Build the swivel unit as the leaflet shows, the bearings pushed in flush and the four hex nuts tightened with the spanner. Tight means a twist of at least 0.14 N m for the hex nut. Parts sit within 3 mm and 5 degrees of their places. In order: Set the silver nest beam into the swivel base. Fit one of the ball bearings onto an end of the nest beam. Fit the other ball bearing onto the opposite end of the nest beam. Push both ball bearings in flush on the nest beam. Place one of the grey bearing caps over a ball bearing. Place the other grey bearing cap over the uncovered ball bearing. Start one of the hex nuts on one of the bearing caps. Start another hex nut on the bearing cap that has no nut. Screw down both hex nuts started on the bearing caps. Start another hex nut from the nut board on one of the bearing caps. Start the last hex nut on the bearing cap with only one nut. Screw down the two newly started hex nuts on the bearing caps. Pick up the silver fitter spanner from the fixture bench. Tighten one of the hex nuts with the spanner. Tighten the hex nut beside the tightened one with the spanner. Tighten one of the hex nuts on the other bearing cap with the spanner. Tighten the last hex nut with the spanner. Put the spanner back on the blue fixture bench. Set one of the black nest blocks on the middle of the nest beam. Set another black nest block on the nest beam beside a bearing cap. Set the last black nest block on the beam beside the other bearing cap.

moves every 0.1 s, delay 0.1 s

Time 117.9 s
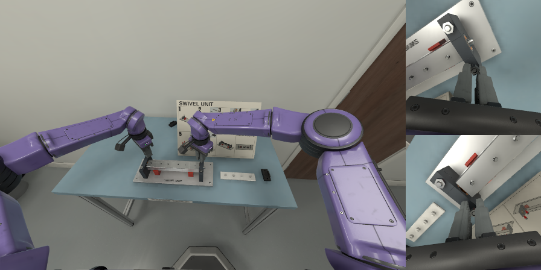C545 R495633340500600500421500562012e565552301 L431633347500600500427500568012e381564280

R496500503500556500500 L503500495500566500500
R497500504500561500500 L503500494500572500500
R497500505500562500500 L502500494500573500500
R498500505500562500500 L501500493499574500500
R499500506500562501500 L500500493499574500500
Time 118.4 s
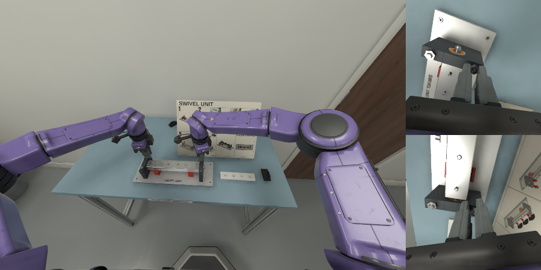C545 R494633341501600500479500598012e563553302 L431633345499600500500500600012e381562280

R500500506500562501500 L498500493499574500500e496499495
R501500506501562501500 L497500493499574500500
R502500506501562500500 L496500494499574500500
R503500506501562500500 L495500495499574500500
R504500505501562500500 L494500496499574500500
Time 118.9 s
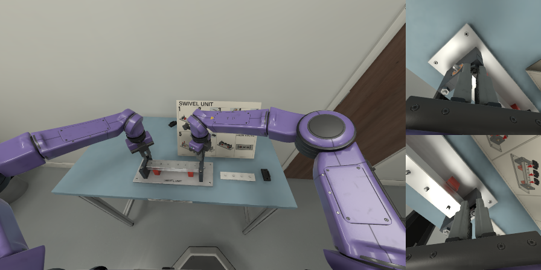C545 R494633343500600499562500578012e563554302 L430633343500600501587500549012e380561278

R504500505501562500500 L494500497499573501500
R505500504501562500500 L493500498499573501500
R506500503501562499500 L493500499499573501500
R506500502501562499500 L493500501499574501500
R506500501501563499500 L494500502499574501500
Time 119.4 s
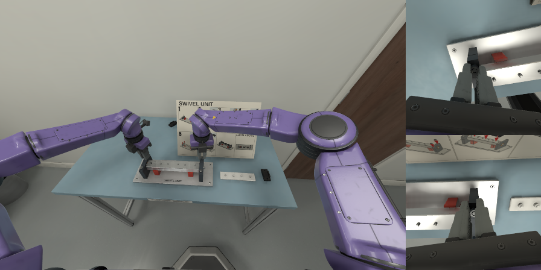C545 R495633344500600499600500501012e564554302 L428633343501600501586500449012e380559276

R506500501501563499500e504496498 L495500503499574502500
R506500500501563499500 L496500504499573502500
R506500499500562499500 L497500504499573502500
R505500498500562499500 L498500505499573501500
R504500497500562499500 L499500505500574501500
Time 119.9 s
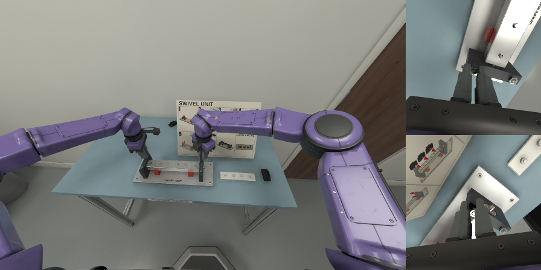C545 R497633343499600500564500423012e566553302 L427633345500600500498500400012e381557278

R503500496500562499500 L500500505500574501500
R503500496500563499500 L501500504500574501500
R502500496500563499500 L502500504500573501500
R501500496499559499500 L503500503500570500500
R501500497499542499500 L502500502500550501500
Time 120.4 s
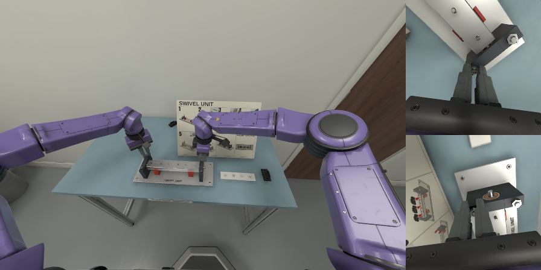C545 R498633341499600500480500402012e568553301 L428633347500600500412500453012e384555280

R501500498499523499511 L500500502500528501511
L499500501
hold
hold
R500499500500496500500 L500499500500496500500
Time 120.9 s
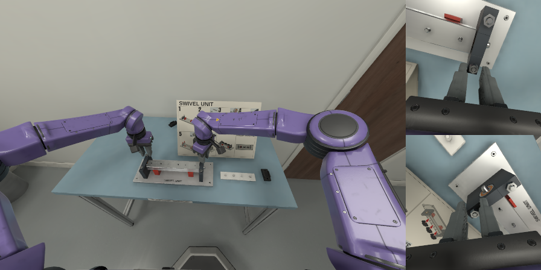C545 R498633340500600500446500416023e568553301 L429633347499600500400499496023e385554280

R501497502500476500500 L498497499500476500500
R501495504500453500500 L497494498501452500500
R501495506500434500500 L496494497501434500500e492506494
R499497505500427500500 L496496496501426500500e492506494
R498499505500425500500 L497499495500425499500
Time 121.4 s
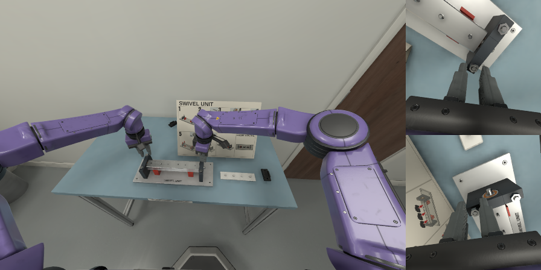C545 R498632342500600500484500401023e567553301 L428632347499600500411499455023e384554279

R497500504500424500500 L497500495500424500500
R496500504500424500500 L499500495500425500500
R496500502500424501500 L501499495500424500500
R496500501500425501500 L502500495501425500500
R496500500500425501500 L503500496501424500500
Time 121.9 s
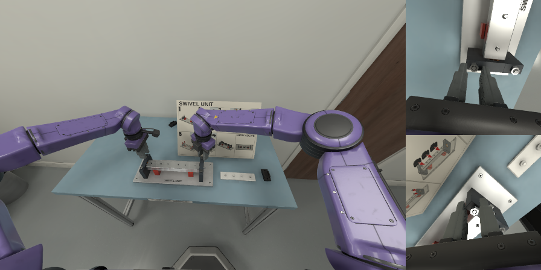C545 R497632343501600500580499441023e565553301 L427632345500600500498500400023e382557278

R496499499500425500500 L503500497500425500500
R497500499500424500500 L503500498500424500500
R497500498500424500500 L503500499500425500500
R498500498500424501500 L503500499500424500500
R499500497500425501500 L504499500501425500500
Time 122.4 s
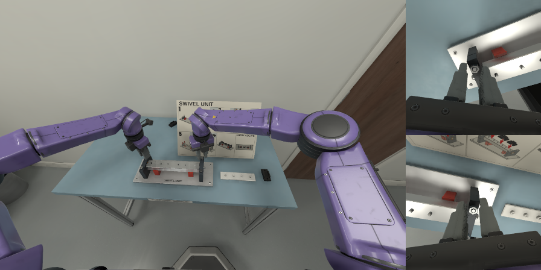C545 R495632343500600500590500544023e564554302 L428632344500600500588500452023e381558277

R500500497500425500500 L503499501501424500500
R501500497500425500500 L503500501500425500500
R501500498500424500500e500496499 L501500502500424500500e500508501
R501500498500424500500 L501500502500425500500
R501500499500424500500 L500500502500424500500
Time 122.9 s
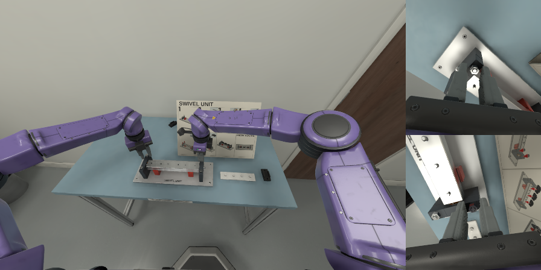C545 R495632342500600500503500600023e565553302 L429632344500600500583500556023e381560278

R501500499500425500500 L499501502500424500500
R502501500500425500500 L499501501500424500500
R502501500499425500500 L499502500500425500500
R501502501499428500500 L499502500500429500500
R501501501500449500500 L499502500500449500500
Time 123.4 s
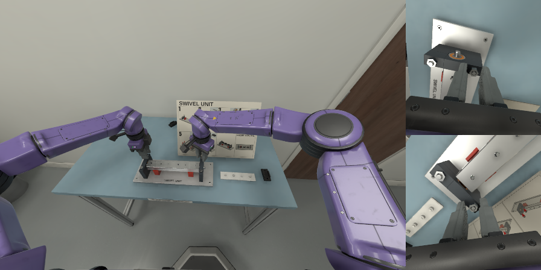C545 R496632342500600500413500549023e565553301 L429632345500600500489500599023e380562278

R500501500500472500477 L500501500500472500477
hold
hold
hold
hold
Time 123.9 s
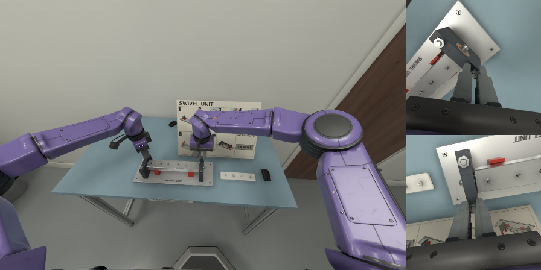C545 R496632342500600500400500505012e565553302 L429632345500600500446500584012e380563278

hold
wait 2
R501499499 L501499500
hold
hold
R501500499500524500500 L501499500500524500500
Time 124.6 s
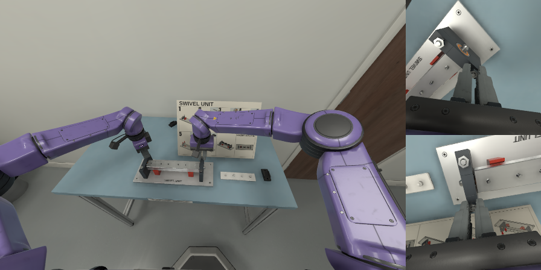C545 R496632342500600500400500505012e566553301 L429632345500600500446500584012e380563278

R501500499500548500500 L501499500500548500500
R501500499500569500500 L501499500500569500500
R501500499500575500500 L501499499500574500500
R501500499500576500500e500498499 L502499499500576500500
R501500499500575500500 L502499499500576500500
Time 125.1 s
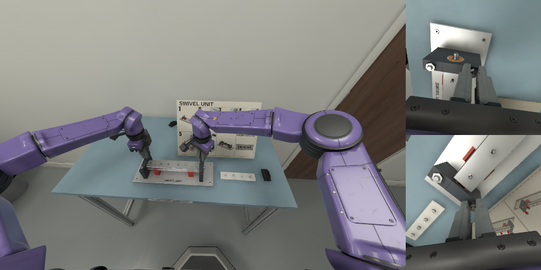C545 R496632342501600500430501572012e566553301 L429632345500600500517500599012e381562278

R501500500501575500500 L502499498500576500500
R501500500501575500500 L502499498500576500500
R501500500501576500500 L501499498499576500500
R501500500501576500500 L501499498499576500500
R501500500500576500500 L501499497499576500500
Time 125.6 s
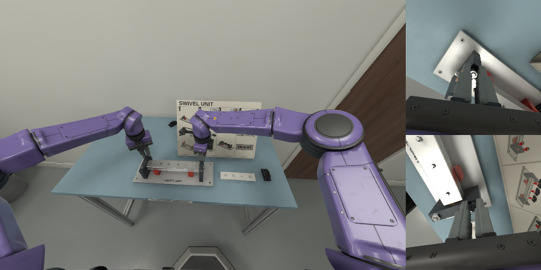C545 R496632341500600500531500595012e566553301 L429632345500600501595500530012e381559278

R501500501500575500500 L501499497499576500500e500499500
R501500501500575500500 L500499497499576500500
R501500501501576499500 L500499497499576500500
R501500501501576499500 L500499498499576500500
R502500501501576499500e498497499 L499499498499576501500
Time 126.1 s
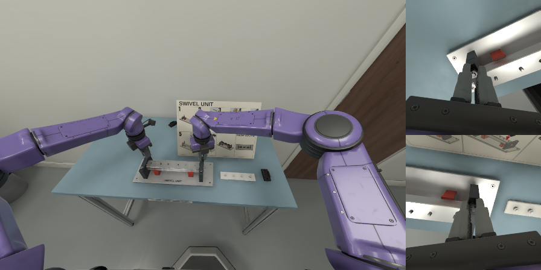C545 R496632341500600499599500516012e566554301 L429633345500600501571500429012e382558278

R502500501500576499500 L499499498499576501500
R502500501500576499500 L499499498500575501500
R502500501500576499500 L499499498500575501500
R502500501500575499500 L498499499500576501500
R502500501500575499500 L498499499499576501500
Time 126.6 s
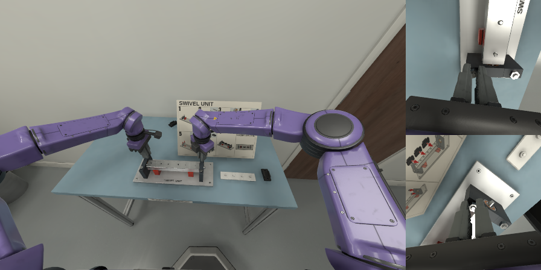C545 R496632341499600500568500427012e566553301 L430632345500600500481501402012e382556278

R502500501500576499500 L498499499499576501500
R502500500500576499500 L499499500500576501500
R502500500500572499500 L499499500500572501500
R502500500500551499500 L499499500500552501500
R502499500500528499511 L499499500500528501511
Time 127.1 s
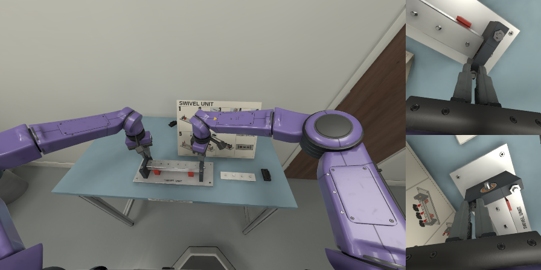C545 R496632342500600500459500409012e566553302 L430632345500600500402500481012e383554279

hold
hold
hold
R500500500500496500500 L500500500500495500500
R500499500500476500500 L500499500500475500500
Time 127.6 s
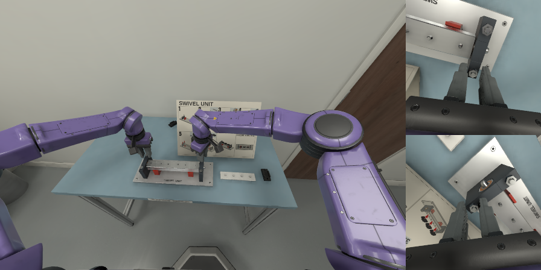C545 R496632342500600500445500416023e565553302 L429632345500600500400500496023e383554279

R500498500500452500500 L501497500500452500500
R500498500500433500500 L501497500500434500500
R500498500500426500500 L500498500500427500500
R500499500500425500500 L500500500501425500500
R500500500500425500500 L500500500501424500500
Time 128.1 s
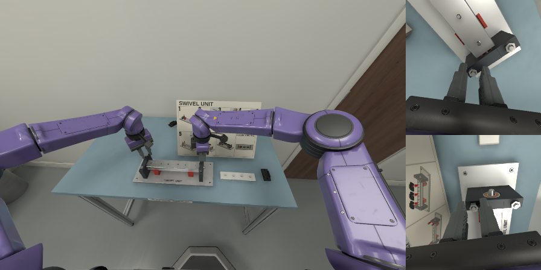C545 R496631342500600500517500401023e566553302 L429631345500600500429499429023e383554279

R500500499500425500500 L500500500501424500500e496507499
R501500499500424500500 L500500500500424500500
R501500500500424500500 L500500499500425500500
R500500500500424500500 L500500500500425500500
R500500500500425500500 L500500499501425500500
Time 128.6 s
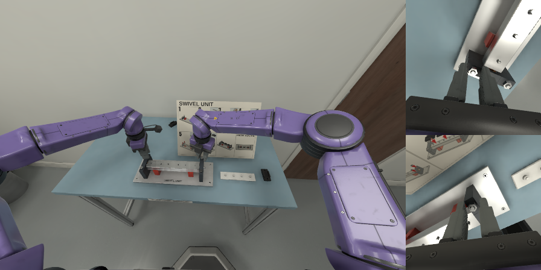C545 R496632342500600500591500459023e566553302 L429632345500600500520500402023e382557279

R500500500500425500500 L500500500501424500500
R500500500500425500500 L500500500500424500500
R500500500500424500500 L500499500500424500500
R500500500500424500500 L500499500500425500500
R500500500500424500500 L500500500500425500500
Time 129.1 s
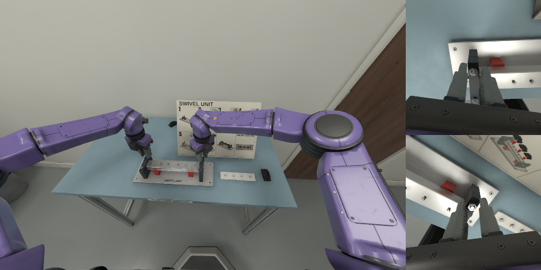C545 R496632342500600500571500570023e566553302 L429632345500600500599500483023e382558279

R500499500500425500500 L500500499500425500500
R500499499500425500500 L500500500500424500500
R500499500500425500500 L500500500500424501500
R500500500500424500500 L500500500500424501500e498508500
R500501500500424500500 L501500500500425500500
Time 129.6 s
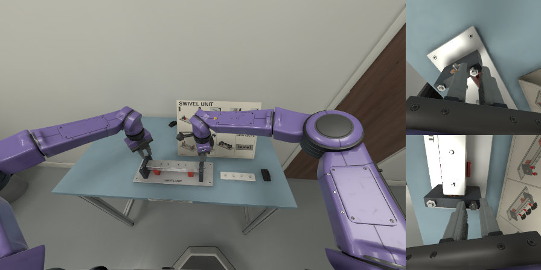C545 R496632342500600500481500598023e566553302 L429632345500600500569500573023e381560278

R500502500499424500500 L501501500501425500500
R500502500499425500500 L500502500501425500500
R500502500500429500500 L500502500500428500500
R501501500500449500500 L500501500500448500500
R501501499500472500477 L500501500500472500477
